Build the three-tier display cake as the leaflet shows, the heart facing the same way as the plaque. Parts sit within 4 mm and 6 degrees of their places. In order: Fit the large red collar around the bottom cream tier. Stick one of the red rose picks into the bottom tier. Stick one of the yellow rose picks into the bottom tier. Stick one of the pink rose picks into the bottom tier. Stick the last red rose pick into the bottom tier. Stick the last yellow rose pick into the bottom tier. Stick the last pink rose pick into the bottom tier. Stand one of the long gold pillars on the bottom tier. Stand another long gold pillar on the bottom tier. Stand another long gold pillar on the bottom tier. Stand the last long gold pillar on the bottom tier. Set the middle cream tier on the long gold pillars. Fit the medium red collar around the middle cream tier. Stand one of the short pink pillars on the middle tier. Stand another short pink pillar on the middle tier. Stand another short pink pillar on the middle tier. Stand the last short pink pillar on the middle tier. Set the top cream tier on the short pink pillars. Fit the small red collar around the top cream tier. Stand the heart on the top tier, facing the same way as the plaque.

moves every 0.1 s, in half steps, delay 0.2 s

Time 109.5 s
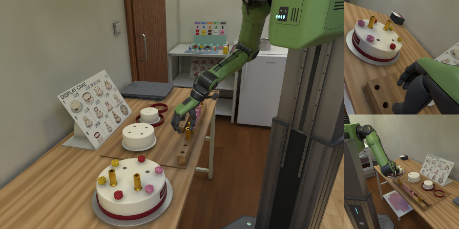C527 R508635492500600500403500474037t514521624i524573625m507573625r490540566e581566548

B499500469
B499500487
R498498496
R498500498
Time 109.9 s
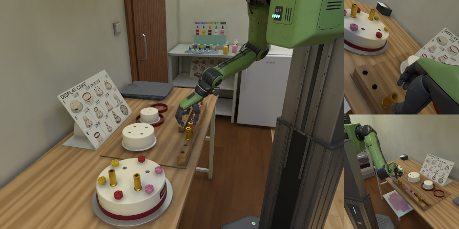C527 R512635504500600500401500486037t514521624i524573625m507573625r490540566e593566551

hold
hold
R500502500i500499500
R498512498t501505500i500495500m500495500
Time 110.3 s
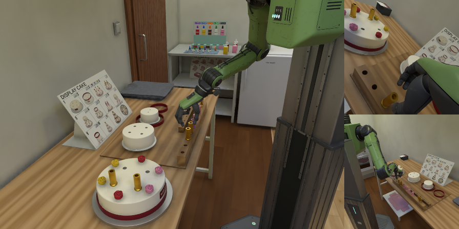C527 R512635504500600500401500486037t514521624i524573625m507573625r490540566e593566551

R498524494500498500500
R498532496i500495500m500495500
R498532498500498500500t500504500i500495500m500495500
R500526500i500495500m500495500
